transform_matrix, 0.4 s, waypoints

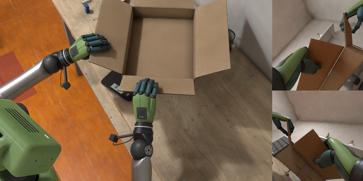R 495 230 231, 66 72 -24, -2 33 94, 20, tips 15 28 124, 21 63 125, 4 63 126, -12 63 122, -28 65 109. L 451 456 239, 98 -6 -19, -15 40 -90, 0, tips 16 -40 124, 21 -52 125, 4 -51 124, -12 -50 121, -27 -50 110. Camera 163 -397 1211, 25 52 -82, 89 -46 -3
right matrix: -0.755 -0.018 0.655 0.495 0.614 0.328 0.717 0.230 -0.228 0.944 -0.237 0.231; gripper: 0.020; thumb: 0.015 0.028 0.124; index: 0.021 0.063 0.125; middle: 0.004 0.063 0.126; ring: -0.012 0.063 0.122; little: -0.028 0.065 0.109
left matrix: -0.131 -0.151 0.980 0.451 -0.913 0.403 -0.059 0.456 -0.386 -0.903 -0.191 0.239; gripper: 0.000; thumb: 0.016 -0.040 0.124; index: 0.021 -0.052 0.125; middle: 0.004 -0.051 0.124; ring: -0.012 -0.050 0.121; little: -0.027 -0.050 0.110

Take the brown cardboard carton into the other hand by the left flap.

right matrix: -0.755 -0.018 0.655 0.497 0.614 0.329 0.717 0.233 -0.228 0.944 -0.238 0.229; gripper: 0.006; thumb: 0.015 0.035 0.124; index: 0.021 0.055 0.125; middle: 0.004 0.054 0.126; ring: -0.012 0.055 0.122; little: -0.027 0.057 0.109
left matrix: -0.127 -0.140 0.982 0.451 -0.914 0.402 -0.060 0.455 -0.386 -0.905 -0.179 0.239; thumb: 0.019 -0.074 0.106; index: 0.019 -0.035 0.117; middle: 0.005 -0.047 0.122; ring: -0.012 -0.045 0.119; little: -0.025 -0.048 0.109
